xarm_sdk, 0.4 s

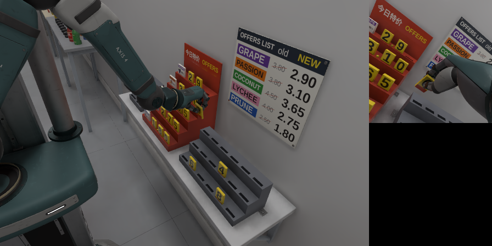R -20 599 226, -14 48 -87, 3 88 48, 4, tips 15 37 124, 24 55 126, 6 56 125. Base. Camera 559 174 688, -68 43 -60, 52 85 2
arm.set_servo_cartesian([-19.9, 599.5, 225.7, 151.0, -8.1, -177.5])
arm.set_gripper_position(35)
arm.move_thumb(15.0, 36.8, 124.4)
arm.move_index(24.1, 55.0, 125.9)
arm.move_middle(6.1, 56.4, 124.9)
base.move(0.0, 0.0, 0.0)

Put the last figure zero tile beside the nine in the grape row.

arm.set_servo_cartesian([-23.1, 599.7, 225.5, 151.0, -7.9, -177.4])
arm.set_gripper_position(0)
arm.move_thumb(16.2, 48.8, 120.1)
arm.move_index(23.2, 49.6, 123.5)
arm.move_middle(6.5, 52.7, 123.2)
base.move(-72.4, 0.0, 0.0)
